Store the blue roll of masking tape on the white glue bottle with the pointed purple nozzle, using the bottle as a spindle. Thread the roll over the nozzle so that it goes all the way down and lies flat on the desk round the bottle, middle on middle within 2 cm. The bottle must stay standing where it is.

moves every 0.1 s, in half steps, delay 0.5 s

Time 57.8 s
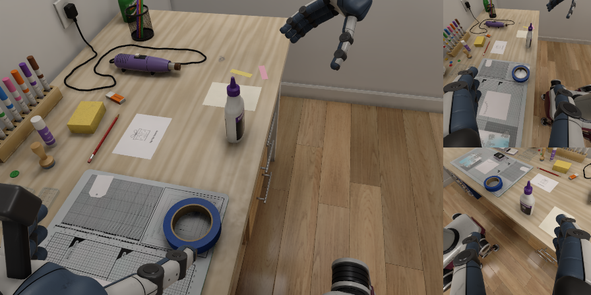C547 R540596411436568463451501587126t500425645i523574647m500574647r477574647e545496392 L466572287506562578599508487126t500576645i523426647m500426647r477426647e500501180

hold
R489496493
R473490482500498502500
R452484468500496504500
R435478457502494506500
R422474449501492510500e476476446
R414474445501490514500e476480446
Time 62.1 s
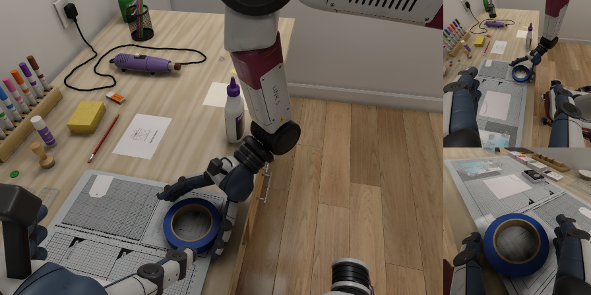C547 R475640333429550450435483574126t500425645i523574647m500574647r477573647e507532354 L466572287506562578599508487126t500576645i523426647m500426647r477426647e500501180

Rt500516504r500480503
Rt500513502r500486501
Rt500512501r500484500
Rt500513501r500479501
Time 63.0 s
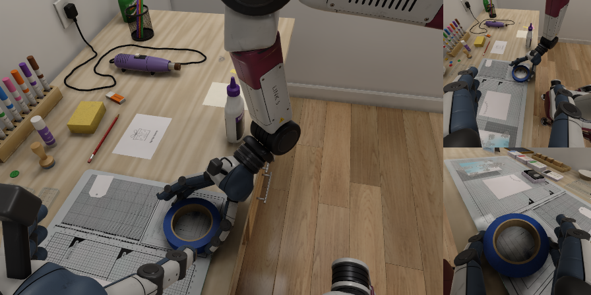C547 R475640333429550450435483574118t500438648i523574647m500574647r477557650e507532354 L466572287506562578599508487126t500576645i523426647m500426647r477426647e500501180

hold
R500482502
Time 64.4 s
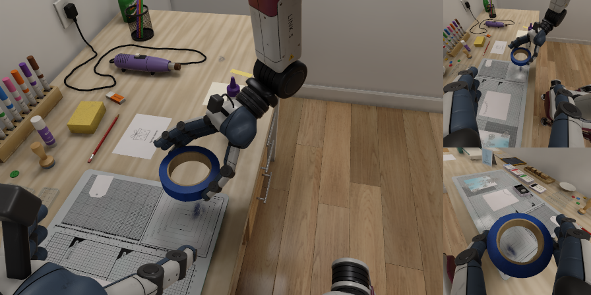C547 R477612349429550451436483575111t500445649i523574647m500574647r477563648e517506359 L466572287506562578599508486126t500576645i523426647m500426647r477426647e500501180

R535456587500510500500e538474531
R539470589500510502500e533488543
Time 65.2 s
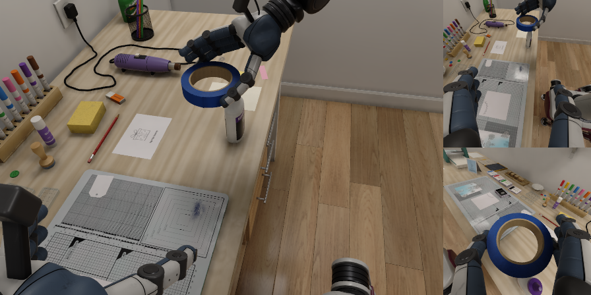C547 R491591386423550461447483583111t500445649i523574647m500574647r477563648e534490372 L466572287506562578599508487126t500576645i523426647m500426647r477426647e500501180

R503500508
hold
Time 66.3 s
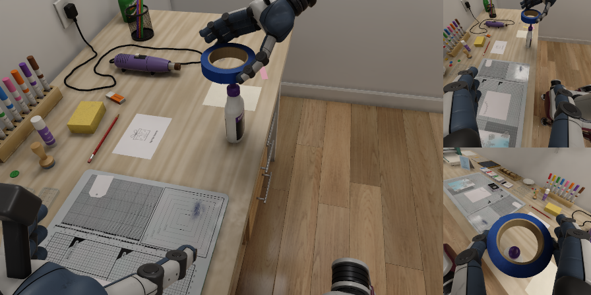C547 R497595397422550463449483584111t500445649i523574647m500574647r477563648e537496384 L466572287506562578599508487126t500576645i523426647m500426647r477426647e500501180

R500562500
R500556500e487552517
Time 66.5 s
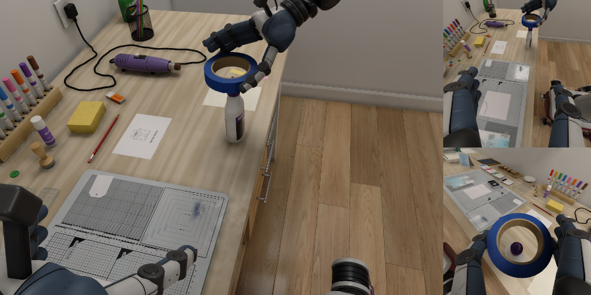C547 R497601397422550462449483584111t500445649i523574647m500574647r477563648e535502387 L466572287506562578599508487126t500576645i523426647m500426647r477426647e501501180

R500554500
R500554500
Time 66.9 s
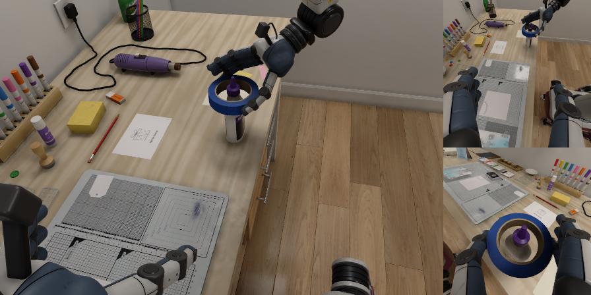C547 R498616397422550462449483584111t500445649i523574647m500574647r477563648e533514394 L466572287506562578599508487126t500576645i523426647m500426647r477426647e500501180

R502552500e491550507
R500546500e492544503
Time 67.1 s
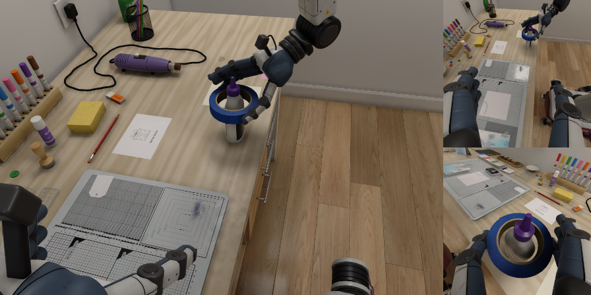C547 R498623397422550462449483584111t500445649i523574647m500574647r477563648e531519396 L466572287506562578599508487126t500576645i523426647m500426647r477426647e500501180

R500540500
R502530500
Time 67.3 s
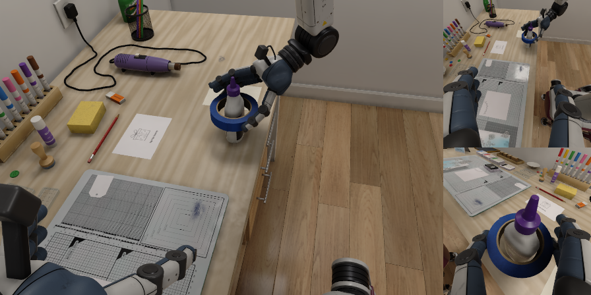C547 R498628397422550462449483584111t500445649i523574647m500574647r477563648e531525398 L466572287506562578599508487126t500576645i523426647m500426647r477426647e501501180

R502522500
R500510500
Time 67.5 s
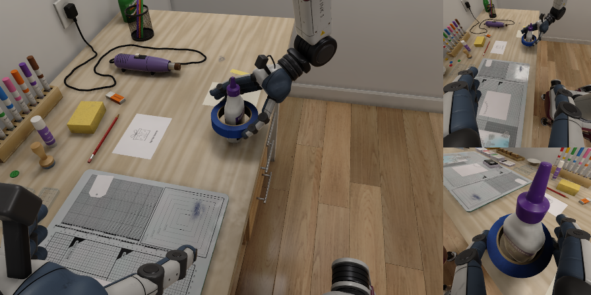C547 R498633397422550462449483584111t500445649i523574647m500574647r477563648e530530399 L466572287506562578599508487126t500576645i523426647m500426647r477426647e501501180

hold
R500500500
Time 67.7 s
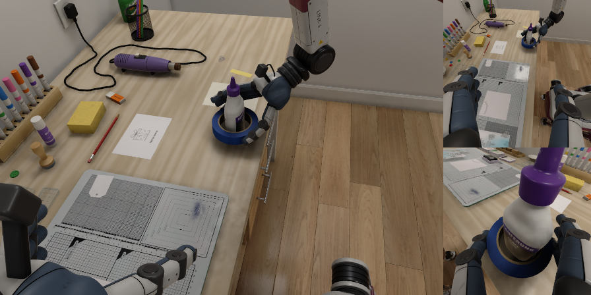C547 R498639397422550462449483584111t500445649i523574647m500574647r477563648e530534399 L466572287506562578599508487126t500576645i523426647m500426647r477426647e500501181

hold
R500500500502500500500
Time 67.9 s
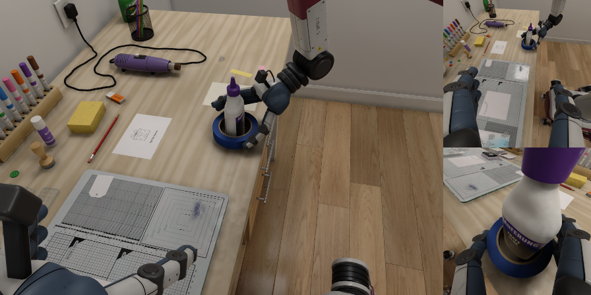C547 R498641397422550462449483584111t500445649i523574647m500574647r477563648e530536400 L466572287506562578599508487126t500576645i523426647m500426647r477426647e500501181

hold
hold
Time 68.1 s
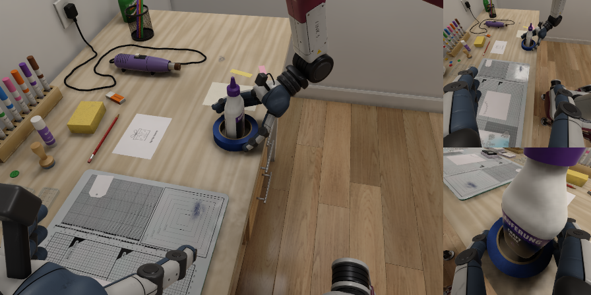C547 R498642397422550463449483584111t500445649i523574647m500574647r477563648e530537400 L466572287506562578599508487126t500576645i523426647m500426647r477426647e500501181

Rt500511501r500486502
R500500500500500500500t500499500r500500501
Rt500498500r500501500
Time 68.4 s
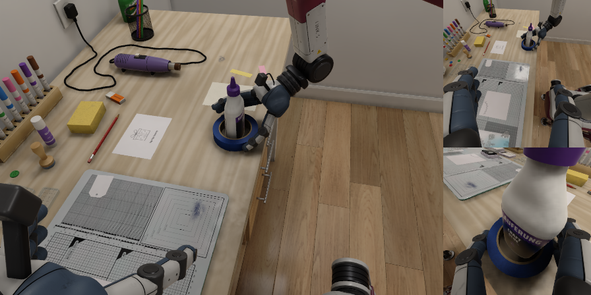C547 R498642397422550463449483584111t500445649i523574647m500574647r477563648e530537400 L466572287506562578599508487126t500576645i523426647m500426647r477426647e500501181

Rt500497501r500502501
Rt500497501r500502501
R502500500
R512494505
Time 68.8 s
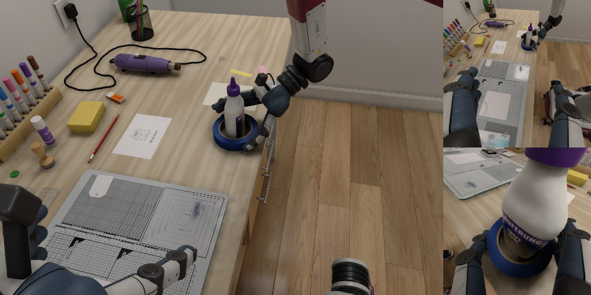C547 R498642397422550463449483584112t500444649i523574647m500574647r477564648e530537400 L466572287506562578599508487126t500576645i523426647m500426647r477426647e500501181

R525486512
R541472519t500497500r500501500
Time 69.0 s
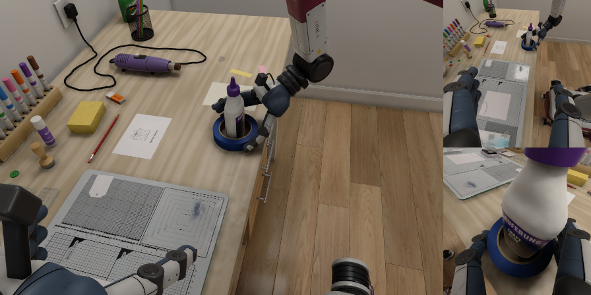C547 R498642397422550463449483584114t500442649i523574647m500574647r477566648e530537400 L466572287506562578599508487126t500576645i523426647m500426647r477426647e500501181

R554460525t500490498r500504499
R564446531t500488496r500505498e523460512
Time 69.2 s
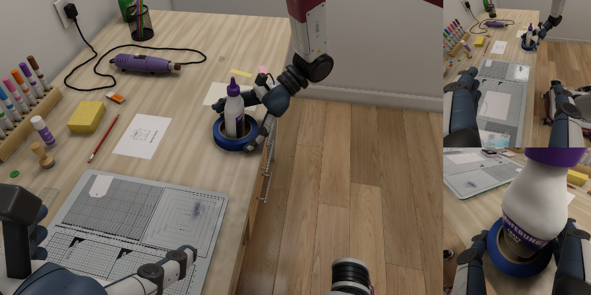C547 R498642397422550463449483584116t500440650i523574647m500574647r477568649e530537400 L466572287506562578599508487126t500576645i523426647m500426647r477426647e500501181

R568438532t500489496
R562438529
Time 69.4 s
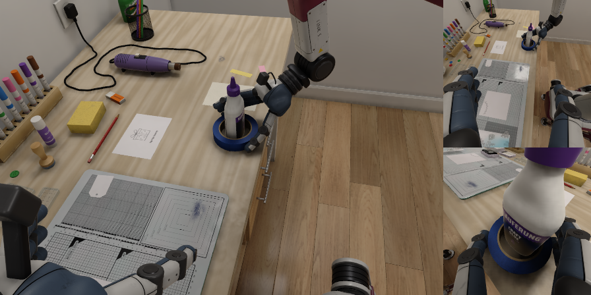C547 R501640399422550463449482584116t500440650i523574647m500574647r477568649e531535401 L466572287506562578599508487126t500576645i523426647m500426647r477426647e500501181

R552444524t500495498r500502499
R541454519
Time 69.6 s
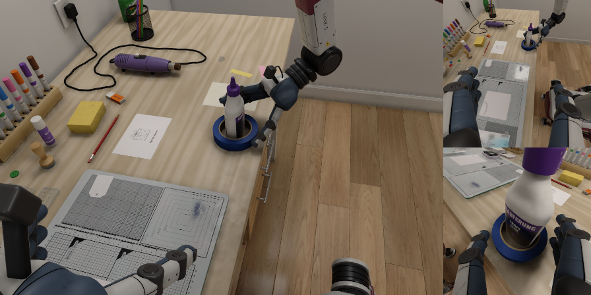C547 R506636401422550463449482584119t500437650i523574647m500574647r477569649e534532403 L466572287506562578599508487126t500576645i523426647m500426647r477426647e500501180

R529466514t500498499
R515480507
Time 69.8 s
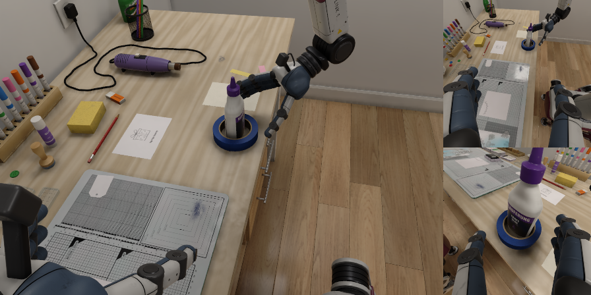C547 R515628405422550463449482584126t500429647i523574647m500574647r477572647e536528404 L466572287506562578599508487126t500576645i523426647m500426647r477426647e500501180

hold
hold
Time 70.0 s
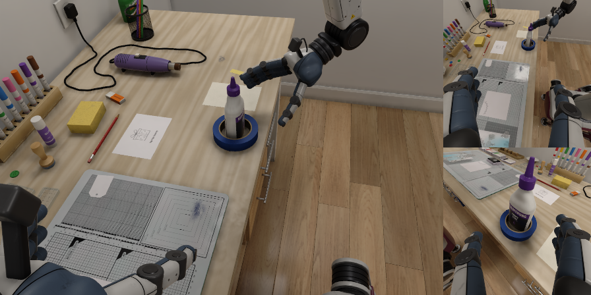C547 R520623408422550463449482584126t500426646i523574647m500574647r477573647e539523404 L466572287506562578599508486126t500576645i523426647m500426647r477426647e500501180

hold
hold
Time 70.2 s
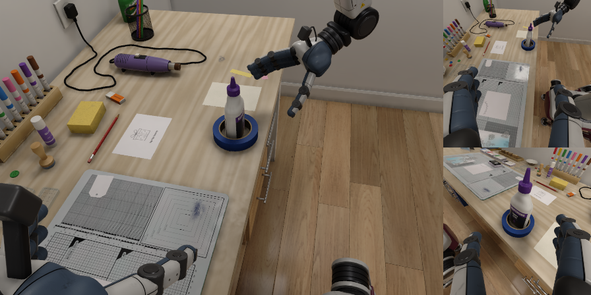C547 R522620409422550463449482584126t500425646i523574647m500574647r477574647e541520405 L466572287506562578599508487126t500576645i523426647m500426647r477426647e500501180

hold
hold
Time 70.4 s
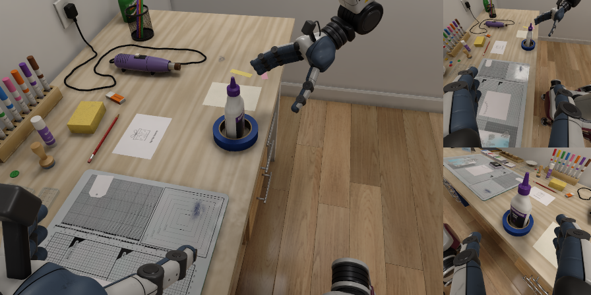C547 R523619409422550463449482584126t500425645i523574647m500574647r477574647e541520405 L466572287506562578599508487126t500576645i523426647m500426647r477426647e500501180

hold
hold
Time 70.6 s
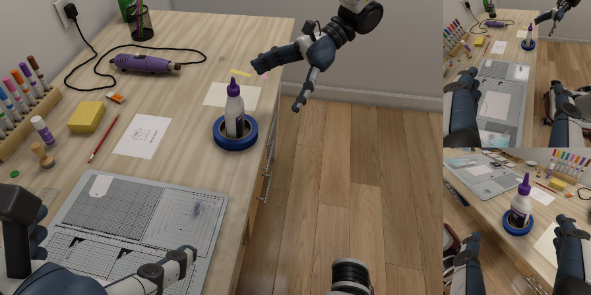C547 R523619409422550463449482584126t500425645i523574647m500574647r477574647e541520405 L466572287506562578599508487126t500576645i523426647m500426647r477426647e500501180

hold
hold
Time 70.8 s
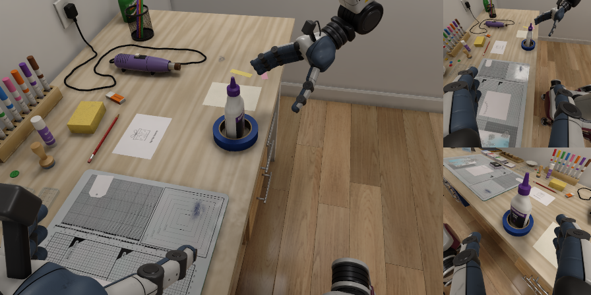C547 R523619409422550463449482584126t500425645i523574647m500574647r477574647e541520405 L466572287506562578599508487126t500576645i523426647m500426647r477426647e500501180

hold
hold
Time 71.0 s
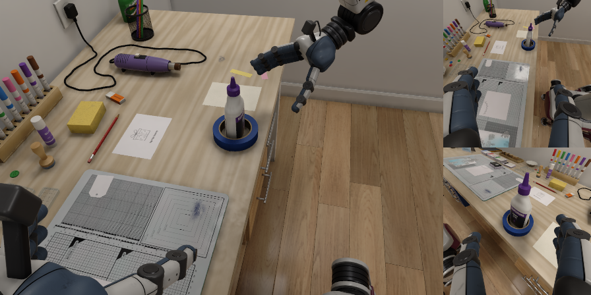C547 R523619409422550463449482584126t500425645i523574647m500574647r477574647e541520405 L466572287506562578599508487126t500576645i523426647m500426647r477426647e500501180

hold
hold
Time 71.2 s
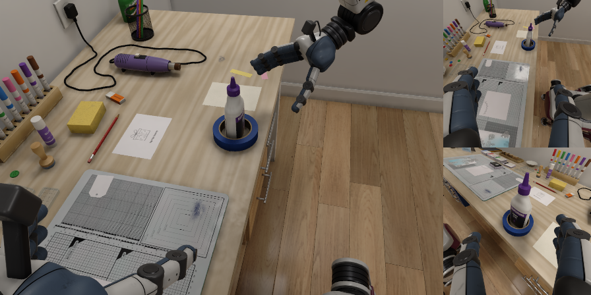C547 R523619409422550463449482584126t500425645i523574647m500574647r477574647e541520405 L466572287506562578599508487126t500576645i523426647m500426647r477426647e500501180

done
